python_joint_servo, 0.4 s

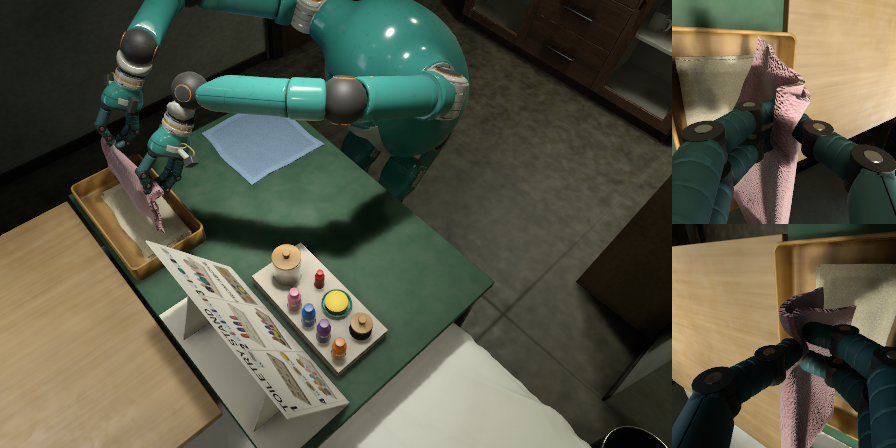R joints 124 65 -80 81 -102 71 49, 723 -214 199, 57 -1 -82, -82 1 -57, 0, tips 0 5 142, 12 21 145, -12 18 145. L joints 142 30 -103 59 -87 64 61, 721 -29 201, 57 -1 -82, 82 -2 57, 0, tips 0 11 146, 12 -5 147, -12 -5 148. Torso joints 355. Base. Camera 942 719 1057, -43 -40 -81, -73 68 5
right.servo_j([2.173, 1.131, -1.388, 1.421, -1.783, 1.241, 0.850])
right.gripper.move(0.000)
right.move_thumb(0.000, 0.005, 0.142)
right.move_index(0.012, 0.021, 0.145)
right.move_middle(-0.012, 0.018, 0.145)
left.servo_j([2.487, 0.518, -1.797, 1.028, -1.515, 1.123, 1.058])
left.gripper.move(0.000)
left.move_thumb(0.000, 0.011, 0.146)
left.move_index(0.012, -0.005, 0.147)
left.move_middle(-0.012, -0.005, 0.148)
torso.move(0.355)
base.move(0.000, 0.000, 0.000)

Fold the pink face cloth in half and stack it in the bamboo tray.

right.servo_j([2.113, 1.093, -1.393, 1.322, -1.892, 1.093, 0.829])
right.move_thumb(0.000, 0.017, 0.133)
right.move_index(0.012, 0.008, 0.141)
right.move_middle(-0.012, 0.006, 0.141)
left.servo_j([2.424, 0.408, -1.826, 0.842, -1.607, 1.014, 1.041])
left.move_thumb(0.000, -0.014, 0.133)
left.move_index(0.012, 0.012, 0.138)
left.move_middle(-0.012, 0.016, 0.137)
